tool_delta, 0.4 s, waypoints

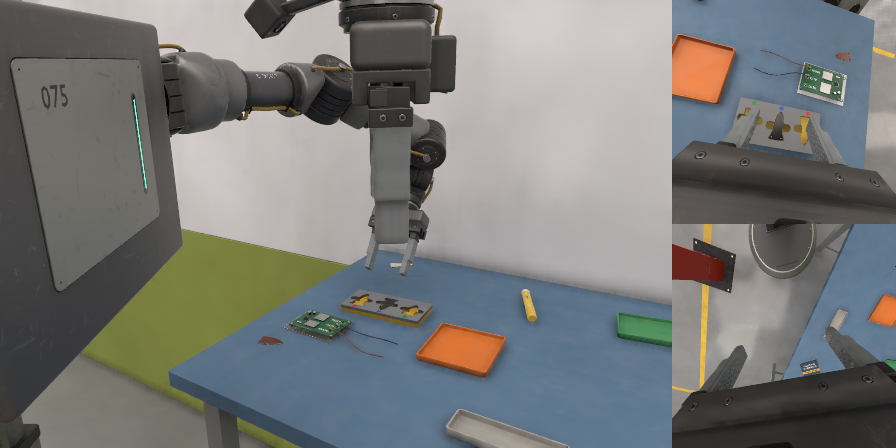R 34 98 380, 0 100 0, 4 0 100, 110. L 89 393 993, -31 78 -54, -86 1 51, 66. Base. Camera 488, -1 29 96, 100 3 0

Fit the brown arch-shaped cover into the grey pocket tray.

R500500500 L500499500500500500500 B500500507
